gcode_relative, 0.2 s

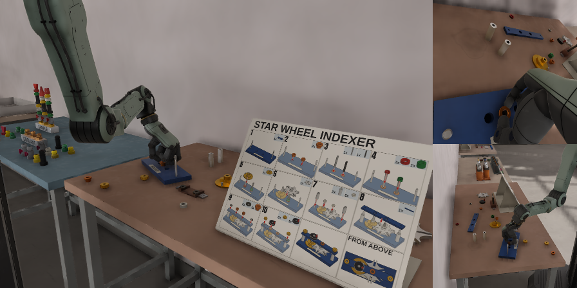R 428 336 25, -16 16 -97, 68 -70 -22, 8, tips 22 36 129, 24 74 132, 8 54 76, -13 52 67. Base. Camera 7 -821 442, 47 84 -27, 87 -49 -1

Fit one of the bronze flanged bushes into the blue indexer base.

G91 G1 X0.0 Y0.0 Z0.0 A0.0 B0.0 C0.0 S9.2
M100 (thumb) -0.6 -6.6 2.6
M100 (index) -0.5 5.5 1.5
